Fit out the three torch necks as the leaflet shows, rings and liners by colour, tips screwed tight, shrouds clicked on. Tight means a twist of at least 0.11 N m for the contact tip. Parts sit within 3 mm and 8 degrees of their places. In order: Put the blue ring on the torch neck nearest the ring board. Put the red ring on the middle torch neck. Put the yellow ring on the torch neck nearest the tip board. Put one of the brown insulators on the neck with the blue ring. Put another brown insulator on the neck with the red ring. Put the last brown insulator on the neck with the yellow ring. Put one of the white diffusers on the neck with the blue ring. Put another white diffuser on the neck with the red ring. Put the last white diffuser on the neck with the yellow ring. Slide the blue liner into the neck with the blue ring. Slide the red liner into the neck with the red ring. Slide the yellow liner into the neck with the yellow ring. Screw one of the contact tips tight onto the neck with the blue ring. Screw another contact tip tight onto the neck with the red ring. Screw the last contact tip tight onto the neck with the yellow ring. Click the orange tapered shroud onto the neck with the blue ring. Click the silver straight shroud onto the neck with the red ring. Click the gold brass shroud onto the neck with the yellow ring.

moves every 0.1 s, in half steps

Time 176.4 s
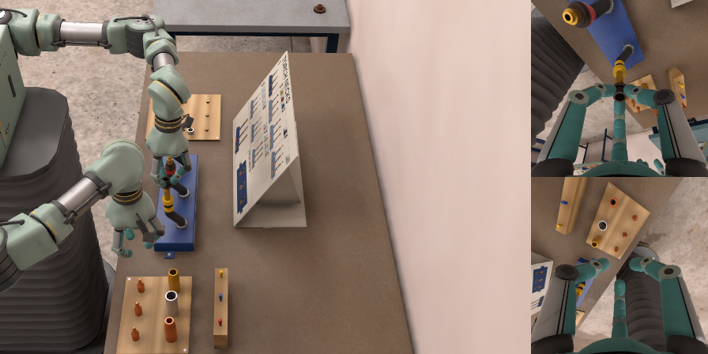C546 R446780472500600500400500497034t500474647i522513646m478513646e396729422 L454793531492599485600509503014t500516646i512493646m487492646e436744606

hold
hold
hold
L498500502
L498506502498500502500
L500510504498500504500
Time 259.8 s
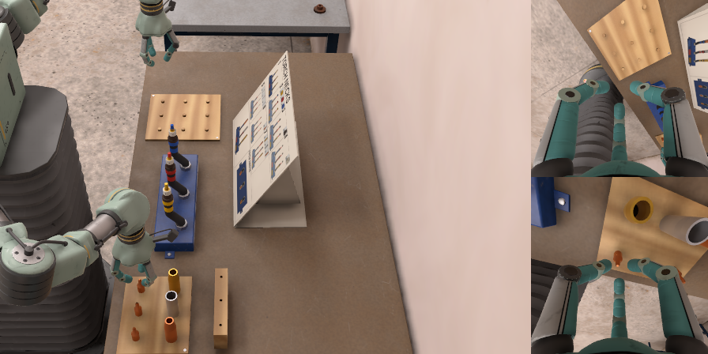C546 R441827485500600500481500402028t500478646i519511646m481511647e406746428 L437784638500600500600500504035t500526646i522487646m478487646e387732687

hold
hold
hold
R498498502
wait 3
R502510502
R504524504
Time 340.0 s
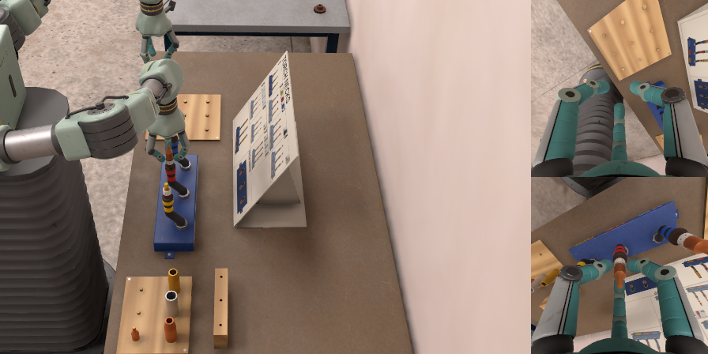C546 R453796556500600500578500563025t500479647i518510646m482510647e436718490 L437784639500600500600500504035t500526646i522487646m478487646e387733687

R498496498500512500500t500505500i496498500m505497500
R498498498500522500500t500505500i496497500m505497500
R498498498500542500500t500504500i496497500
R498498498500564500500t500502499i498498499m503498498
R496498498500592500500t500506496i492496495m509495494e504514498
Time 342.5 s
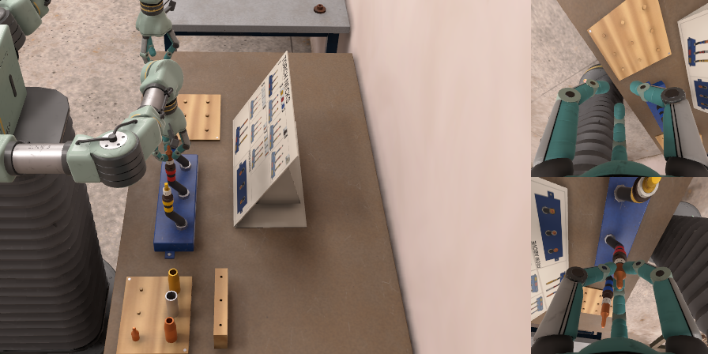C546 R453797556500600500402500520011t500487645i512507645m488506646e439734487 L437784639500600500600500504035t500526646i522487646m478487646e387733687

R498494496500636500500
R496494496500634500500m517491489
R496494496500634500500
R496494496500634500500e504536506
R496494496500634500500
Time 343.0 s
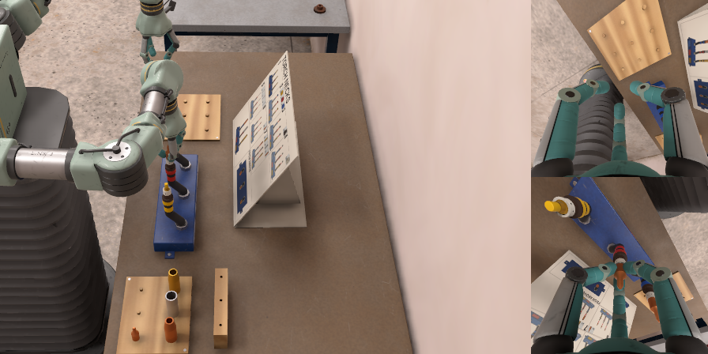C546 R453797556500600500461500592011t500487645i512507646m488506646e439740487 L437784639500600500600500504035t500526646i522487646m478487646e387733687

R496494496500634500500
R496494498500628500500
R496494498500592500500
hold
hold
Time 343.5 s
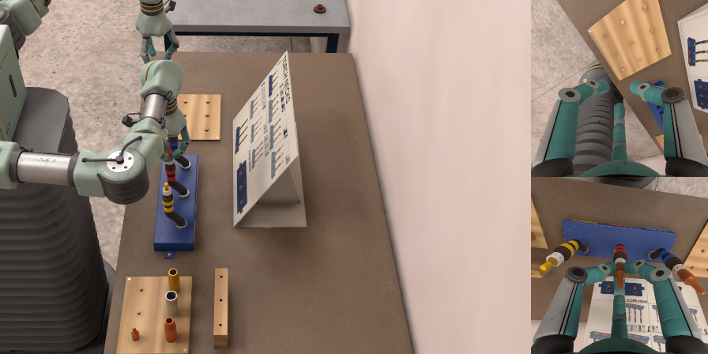C546 R453797556500600500538500592011t500487645i513507646m489506646e440746487 L437784639500600500600500504035t500526646i522487646m478487646e387733687

hold
hold
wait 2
R496494498500494500500t500509496i487493493m513493493
R496494498500488500500t500503499i495498498m505498498
R496496498500474500500t500499500i501500500m499500500
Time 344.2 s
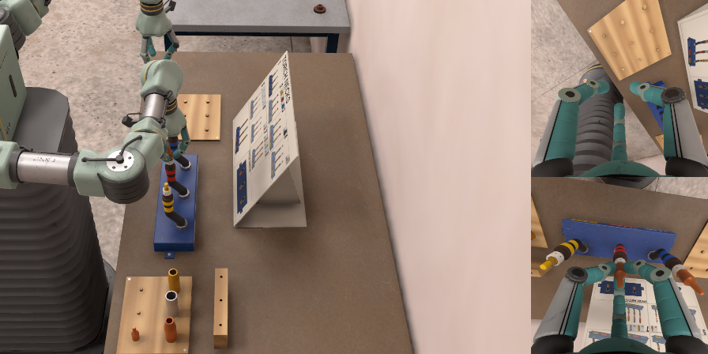C546 R453797556500600500536500593012t500486646i513507646m488506646e440745487 L437784639500600500600500504035t500526646i522487646m478487646e387733687

R496498498500458500500t500498500i502501500m498501500
R498498498500426500500t500497499i503501499m498501499
R498498498500396500500t500496499i504502499m498502499
R498498498500374500500t500497500m498502499
R498498498500366500500i502501500m497502500
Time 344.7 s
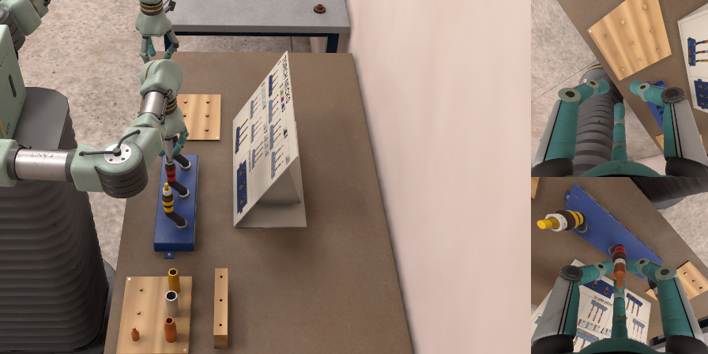C546 R453797556500600500471500596021t500482645i517510645m484509646e439741487 L437784639500600500600500504035t500526646i522487646m478487646e387733687

R498498498500364500500t500498501i501501501m497502501
R498498498500362500500t500498501
R498498498500362500500t500498501i501501501
R498498498500362500500
R498496498500364500500t500499500
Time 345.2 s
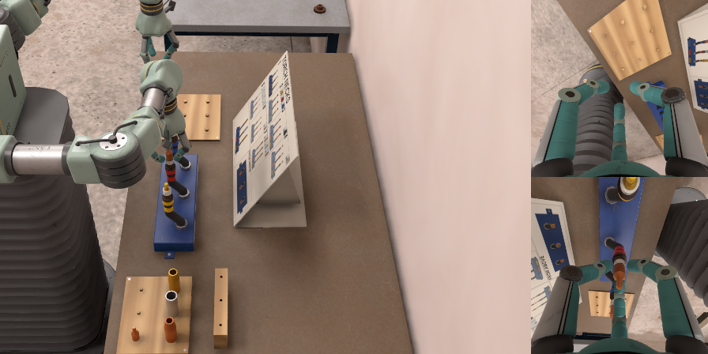C546 R453797556500600500407500537025t500480647i518511646m482510647e439734487 L437784639500600500600500504035t500526646i522487646m478487646e387733687

R498496498500364500500
R498496498500362500500
R498498498500362500500
R498498498500362500500
R498498498500362500500
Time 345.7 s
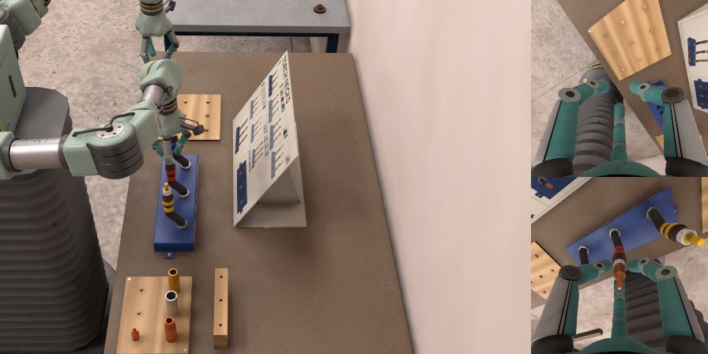C546 R453797556500600500425500434026t500479646i518511646m482510647e438729488 L437784639500600500600500504035t500526646i522487646m478487646e387733687

R498498496500362500500
R498496498500362500500
R496496498500364500500
R496496498500364500500
R498498498500362500500
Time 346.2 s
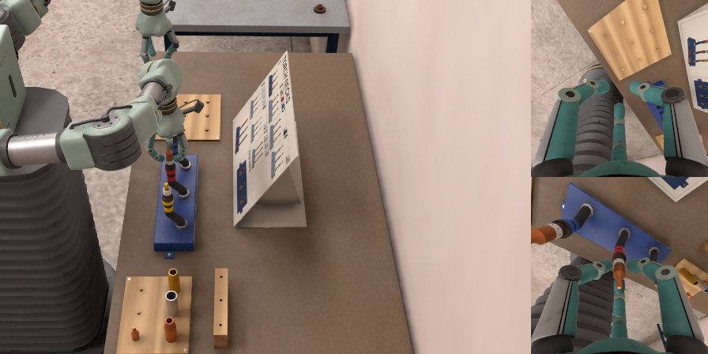C546 R453797556500600500514500401026t500479646i518511646m482510647e437724489 L437784639500600500600500504035t500526646i522487646m478487646e387733687

R498498498500362502500e500496506
R498498498500362500500
R498498498500362500500
R498498498500362500500
R498498498500362500500
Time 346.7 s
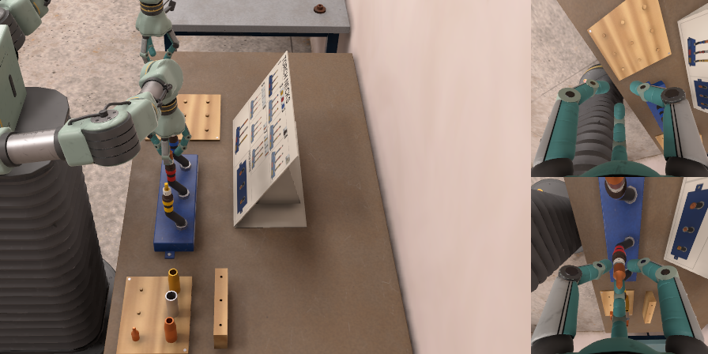C546 R453797556500600500591500459026t500479646i518511646m482510647e437722489 L437784639500600500600500504035t500526646i522487646m478487646e387733687

R498498498500364500500
R498496498500364500500
R496496498500362502500
R498498498500370502500
R498498498500406500500
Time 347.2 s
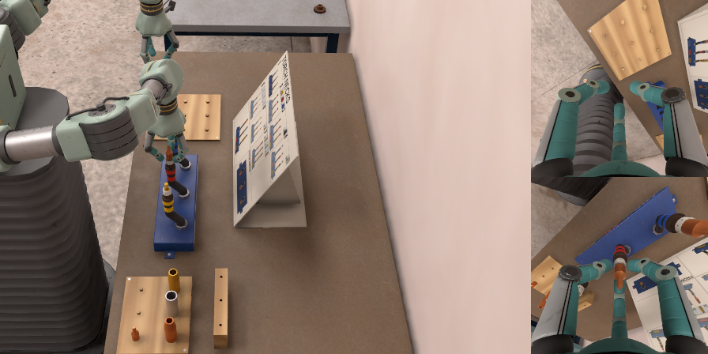C546 R453797556500600500586500552026t500479646i518511646m482510647e436719490 L437784639500600500600500504035t500526646i522487646m478487646e387733687

hold
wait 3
R498498498500500500500
hold
hold
R496498496500502500500t500504500i496498500m504498500
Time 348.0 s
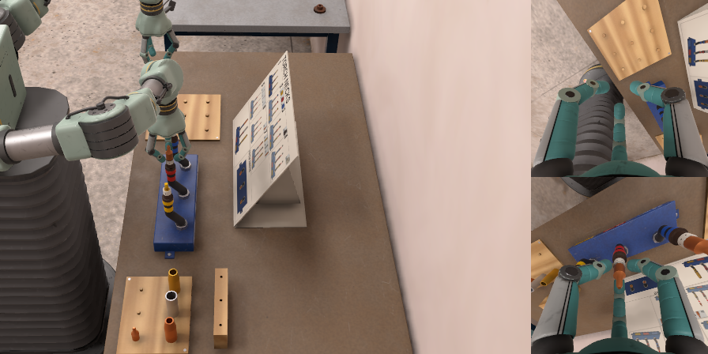C546 R453797556500600500577500563026t500479646i518511646m482510647e436719490 L437784639500600500600500504035t500526646i522487646m478487646e387733687

R496498496500506500500
R498496498500512500500t500504500i496498500m504498500
R498496498500522500500t500504500i496497500m505498500
R498496498500542500500t500504500i496497500m504498500
R498498498500564500500t500501500i498499499m502499499
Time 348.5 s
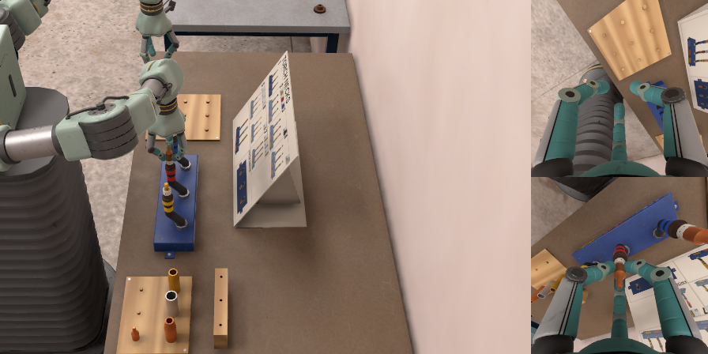C546 R453797556500600499585500553015t500485646i514508647m487508647e436719490 L437784639500600500600500504035t500526646i522487646m478487646e387733687

R498498498502592500500t500505497i492496495m508495495
R498498498502614500500t500510494i485492491m514491491
R496498498500626500500t500514492i482491489m517489488
R496496498500632500500t500513493i483491490m516490490
R498496498500634500500
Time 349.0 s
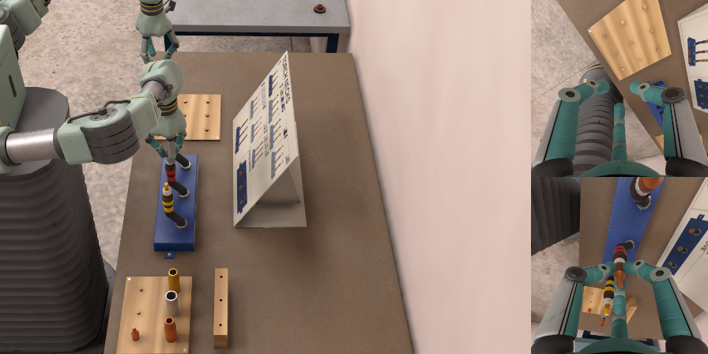C546 R453797556500600500595500468011t500486645i512507646m489507645e436721490 L437784639500600500600500504035t500526646i522487646m478487646e387733687

R498496498500634498500
R498496498500634498500
R498496498500634500500
R498496498500634500500
R500496498500634500500e506524498
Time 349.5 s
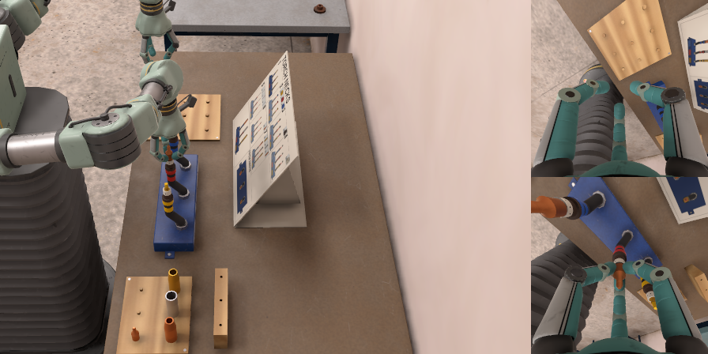C546 R453797556500600500527500404011t500486645i512507646m489507645e437723489 L437784639500600500600500504035t500526646i522487646m478487646e387733687

R500496498500634500500
R500496498500634500500
R500496498500634500500
R498496498500634498500
R500496496500634498500
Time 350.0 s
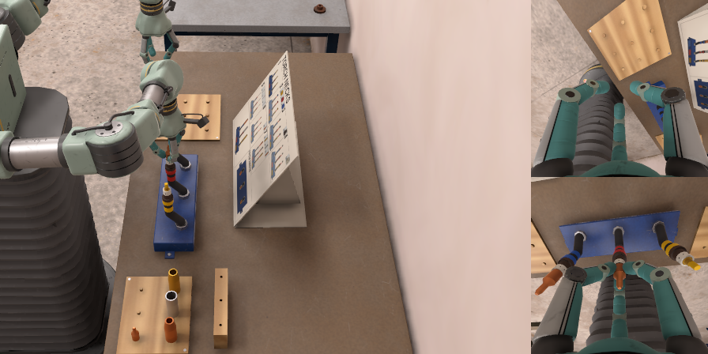C546 R453797556500600500436500423011t500486645i512507645m489507646e438728488 L437784639500600500600500504035t500526646i522487646m478487646e387732687

R498496496500634500500
R500496496500636500500
R498496496500636500500
R498496496500634500500
R498496496500634500500
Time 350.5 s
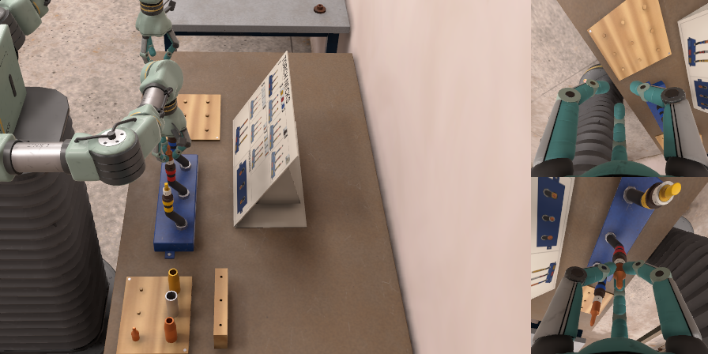C546 R453797556500600500400500500011t500486645i512507645m488507646e439732487 L437784639500600500600500504035t500526646i522487646m478487646e387732687

R498496496500634500500
R498496496498634500500
R498494496498634500500
R498494496500634500500i485490490m516490490
R498496496500634500500e504540504
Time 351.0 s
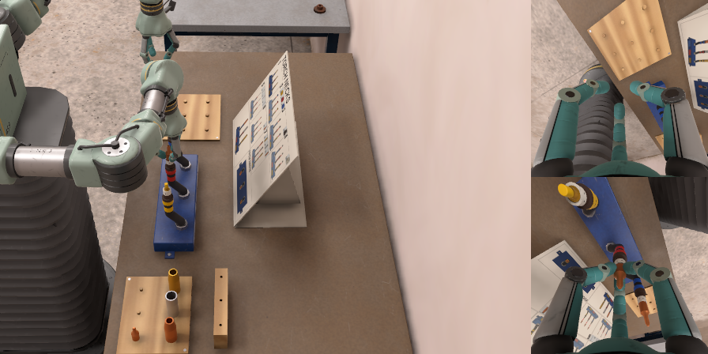C546 R453797556500600500452500588011t500487645i512507646m489507646e439737487 L437784639500600500600500504035t500526646i522487646m478487646e387732687

R496496496500634500500
R496496496500634500500
R496494496500628500500
R496494498500592500500
R496494498500550500500
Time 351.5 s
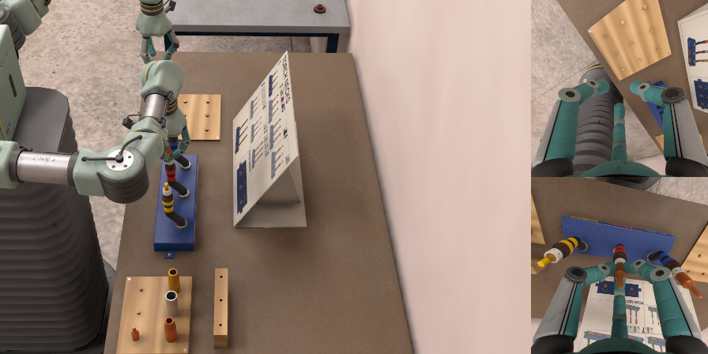C546 R453797556500600500535500594011t500487645i513507646m489506646e440745487 L437784639500600500600500504035t500526646i522487646m478487646e387732687

hold
hold
hold
hold
R496494498500494500500t500506497i491495495m508495495
R496496498500486500500t500501500i499500500m501500500
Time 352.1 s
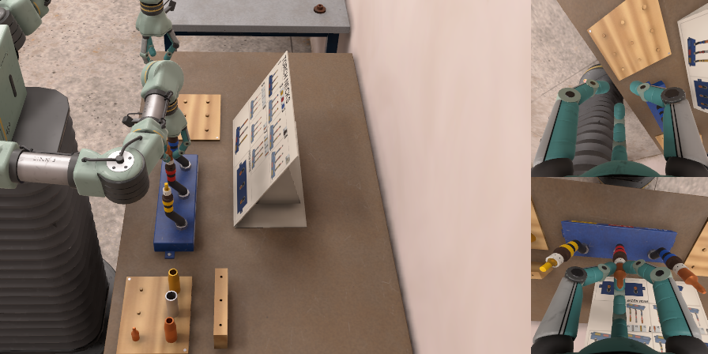C546 R453797556500600500538500592011t500486645i513507646m489506646e440745487 L437784639500600500600500504035t500526646i522487646m478487646e387732687

R496496498500474500500t500499500i501501500m499501500
R496498498500456500500t500497500i503501500m498501500
R496498498500426500500t500496499i504501499m497501499
R498498498500396500500i503501500
R498498498500376500500t500499500m499501499
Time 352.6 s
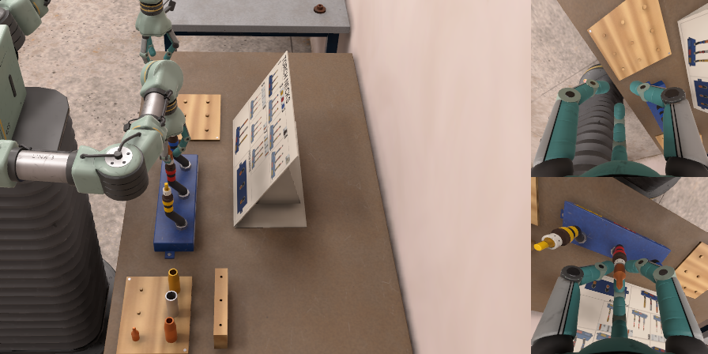C546 R453797556500600500499500600020t500482645i516509646m485508646e440742487 L437784639500600500600500504035t500526646i522487646m478487646e387733687

R498498498500366500500t500499500m498502500
R498498498500364500500t500498501i501501501m497502501
R498498496500362500500
R498496498500362500500t500498501i501501500
R498496498500362500500i501501500
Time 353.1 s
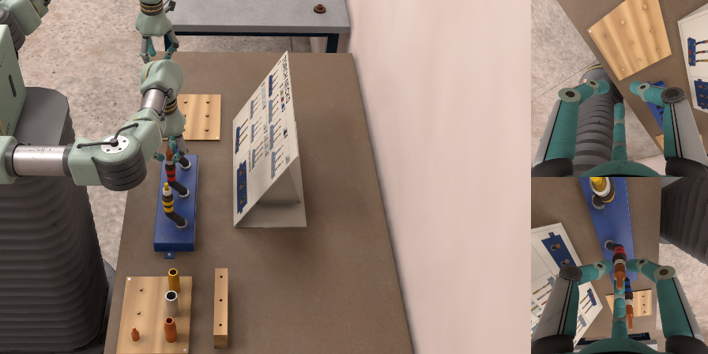C546 R453797556500600500422500563024t500480646i518510647m482510646e439735487 L437784639500600500600500504035t500526646i522487646m478487646e387733687

R498496498502362500500
R498498498500362500500
R498498498500362500500
R496498498500362500500
R498498498500364500500
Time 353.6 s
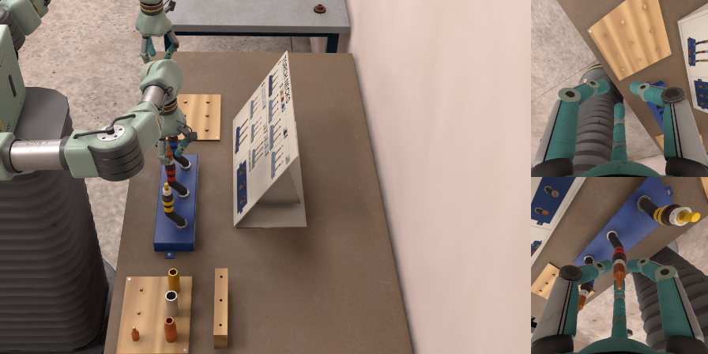C546 R453797556500600500409500459025t500479646i518510646m482510646e438729488 L437784639500600500600500504035t500526646i522487646m478487646e387733687

R498498498500362500500
R498496498500362500500
R498496498500362500500
R498496498502362500500
R496498498500362500500
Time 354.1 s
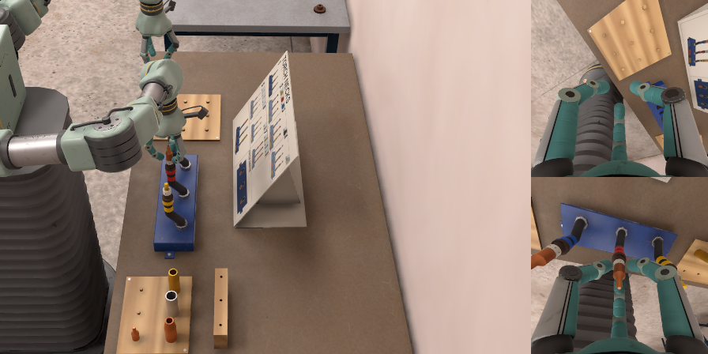C546 R453797556500600500485500401025t500479646i518510646m482510646e437725489 L437784639500600500600500504035t500526646i522487646m478487646e387732687

R498498498500362500500
R498498498500364500500
R498498498500364500500
R498498498500362500500
R496498498500362500500
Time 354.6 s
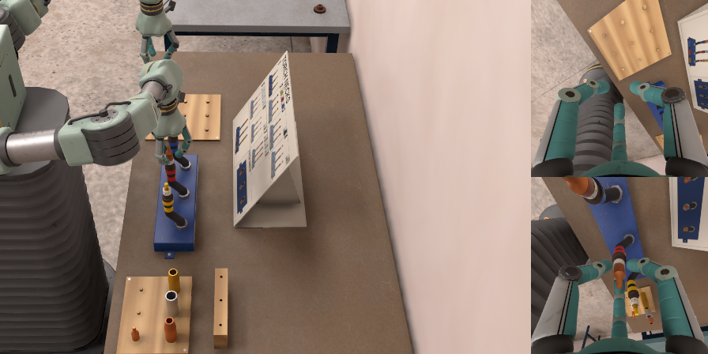C546 R453797556500600500575500434025t500479646i518510646m482510646e436721490 L437784639500600500600500504035t500526646i522487646m478487646e387732687

R498496498500362500500
R498496498500362502500
R498498498500362500500
R498498496500362500500
R498498498500370500500
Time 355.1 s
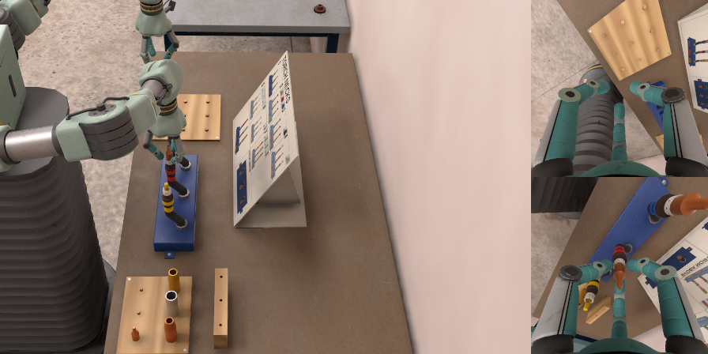C546 R453797556500600500596500528025t500479646i518510646m482510646e436719490 L437784639500600500600500504035t500526646i522487646m478487646e387732687

R498496498500408500500
R498498498500450500500
hold
hold
hold
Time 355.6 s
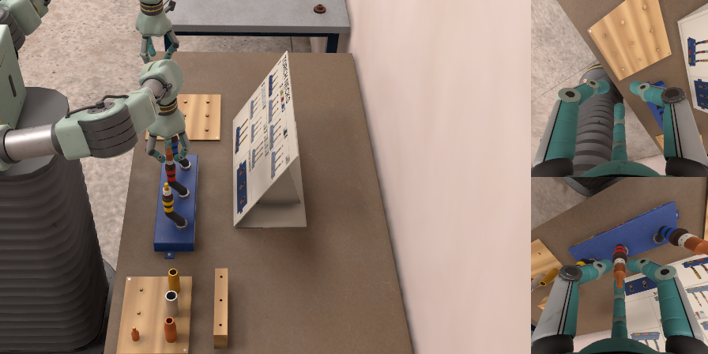C546 R453797556500600500577500564025t500479646i518510646m482510646e436718491 L437784639500600500600500504035t500526646i522487646m478487646e387732687

hold
R496496498500504500500t500504500i496498500m504498500
R496496498500506500500
R498496498500512500500t500504500i496498500
R498498498500522500500t500504500i496498500m504498500
R498498498500542500500t500501500i498499499m502499499
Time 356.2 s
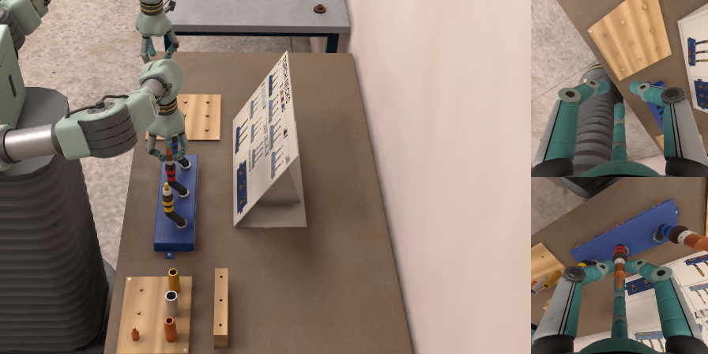C546 R453797556500600500581500559016t500484646i514508647m486508646e436718491 L437784639500600500600500504035t500526646i522487646m478487646e387732687

R498498498500564500500t500507497i489494495m510494495
R498498498500592500500t500513493i482490489m518490489
R498498498500616500500t500514493i482490489m517489489e506522496
R496496498500630498500m516490490
R496496498500634498500t500514492i481490487m518489488
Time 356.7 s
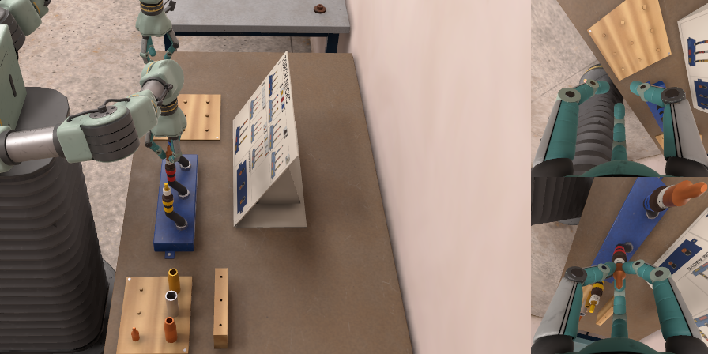C546 R453797556500600500600500496011t500486645i512506646m489507645e436720490 L437784639500600500600500504035t500526646i522487646m478487646e387733687

R498496498500636498500t500516491i479488485m520488486
R498496498500638500500t500518490i476487483m522486484
R498496498500638500500
R498496498500638500500
R498496498500638498500
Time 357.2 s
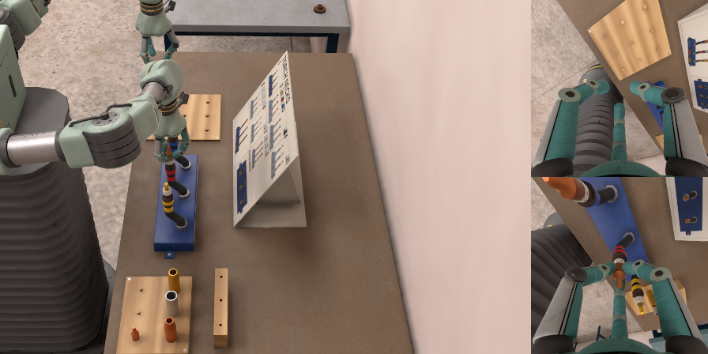C546 R453797556500600500552500414011t500486645i512506645m489507645e437723489 L437784639500600500600500504035t500526646i522487646m478487646e387733687

R498496498500638498500
R498496498500636498500
R498496498500636500500
R498496498500638500500
R498496498500638500500
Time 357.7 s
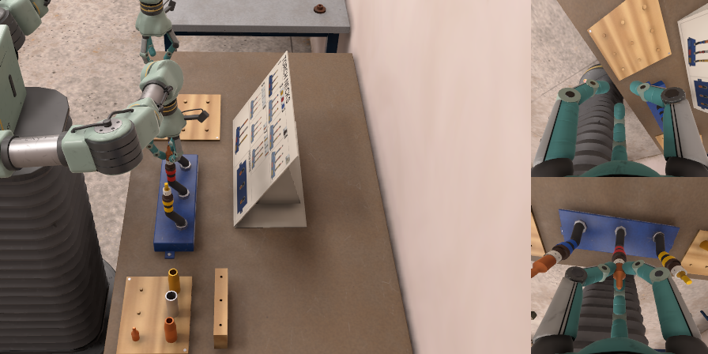C546 R453797556500600500456500410011t500486645i512506645m489507645e438727488 L437784639500600500600500504035t500526646i522487646m478487646e387733687

R498496498500638498500
R498496496500638498500
R498496496500638500500
R498496496500638500500
R498496496500638500500
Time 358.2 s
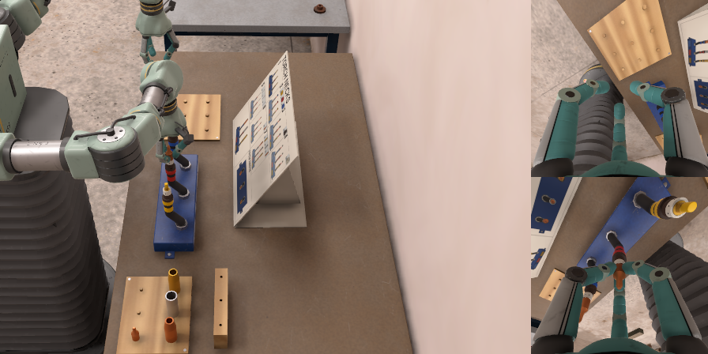C546 R453797556500600500401500488010t500486645i511506645m489507645e438731487 L437784639500600500600500504035t500526646i522487646m478487646e387733687

R498496496500632500500
R498496496500610500500
R498496496500586500500
R498494496500568500500
R498496496500560500500
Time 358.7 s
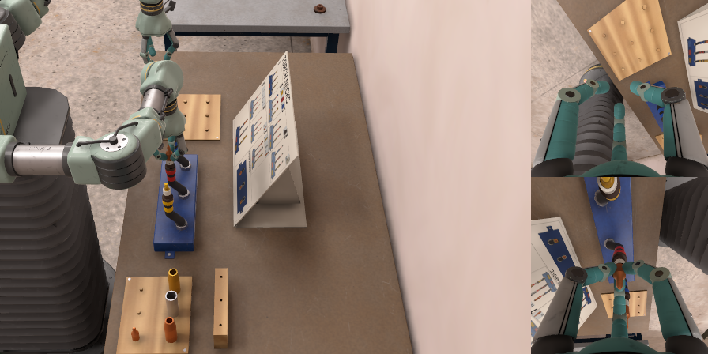C546 R453797556500600500420500560010t500487645i512507645m489507645e439735487 L437784639500600500600500504035t500526646i522487646m478487646e387732687

R498496496500558500500
R496496496500556500500
R496494496500556500500
R496494496500556500500
R496496496500556500500
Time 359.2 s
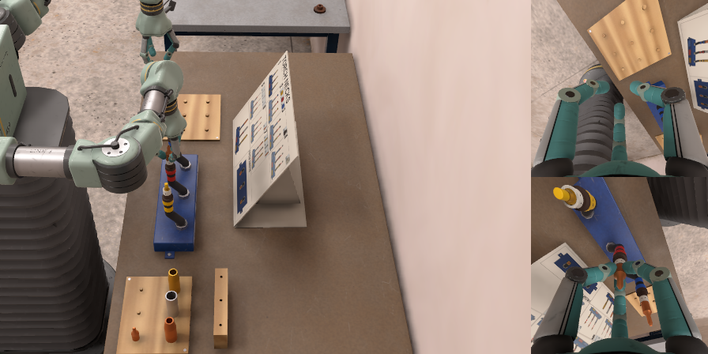C546 R453797556500600500451500587010t500487645i512506646m489507645e439737487 L437784639500600500600500504035t500526646i522487646m478487646e387732687

R496496496500556500500e502520502
R496496498500556500500
R496496498500554500500
R496496498500544500500i474491483m520483484
R498496498500532500500t500511494i480496490m513485490
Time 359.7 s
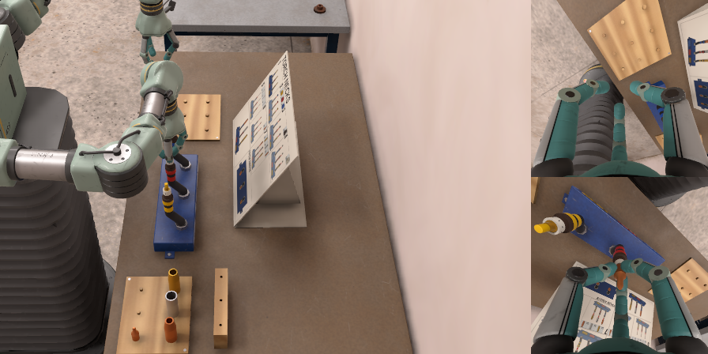C546 R453797556500600500489500599010t500487645i513503645m491510645e439741487 L437784639500600500600500504035t500526646i522487646m478487646e387732687

R498494498500524500500i481498490m511484490
R498494498500520500500i479498489m512483489
R498496498500518500500t500514493i476497487m515481487
R498496498500518500500t500516491i474495484m517479484
R498496498500518500500t500517490i473495483m518478483
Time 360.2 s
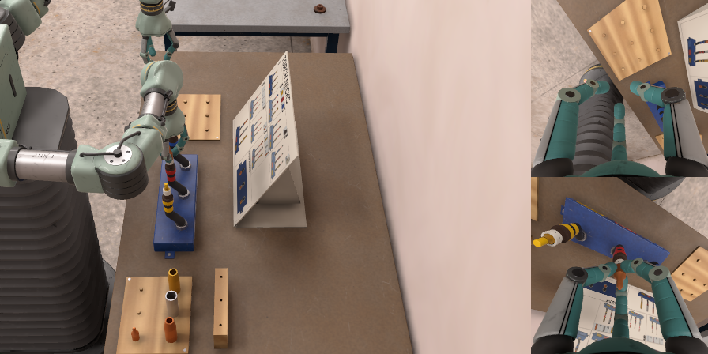C546 R453797556500600500504500600010t500487645i513503645m491510645e439742487 L437784639500600500600500504035t500526646i522487646m478487646e387732687

R498496498500520500500i473496483
R498494498500520500500m517478483
R498494498500520500500i472497483m517477483
R498494498500518500500
R498496498500518500500
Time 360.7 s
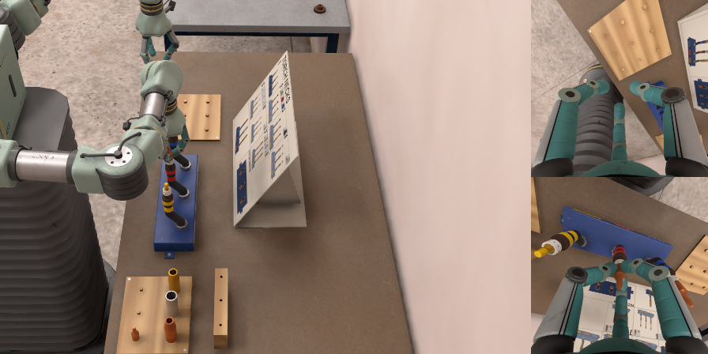C546 R453797556500600500518500598010t500487645i513503645m490510645e440743487 L437784639500600500600500504035t500526646i522487646m478487646e387732687

R498496498500518500500i472498483m517476482
R498494498500520500500
R498494498502520500500t501516490i471499483m517475482
R498498498500500500500
hold
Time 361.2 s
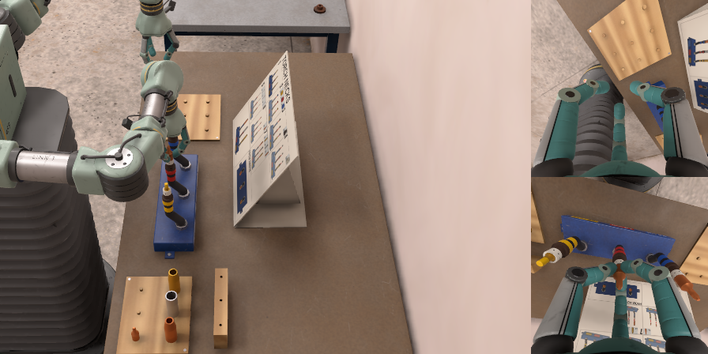C546 R453797556500600500529500596010t500487645i512503645m490509645e440744487 L437784639500600500600500504035t500526646i522487646m478487646e387732687

Ri471500484m516475483
hold
hold
Rt501516491i473499484m518478483
R498496498t500508496i488497494m510491493
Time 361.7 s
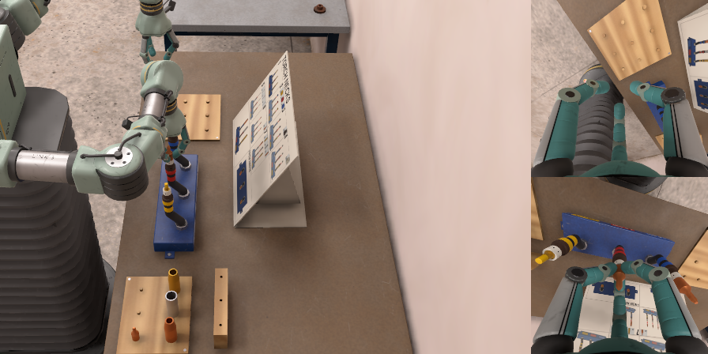C546 R453797556500600499525501597010t500487645i511504645m488507645e440743488 L437784639500600500600500504035t500526646i522487646m478487646e387732687

R498494498t500499500i500499500m501501500
Rt500498500i501501500m499501500
R498490498t500497500i502502500m498501500
R498478498t500497500i502503500m497501500
R498462496t500497500m497501500
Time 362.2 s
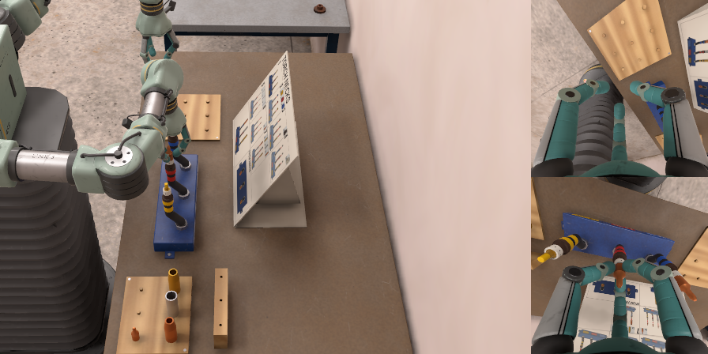C546 R453796556500600499525501597016t500484645i515505646m486509646e440742488 L437784639500600500600500504035t500526646i522487646m478487646e387733687

R496442492i502502500
R495430482500496500500
R494440458500480500500t500498500i502503500m498501500
R491458430500460500500t500497501i502503500m498501500
R488478399500446500500
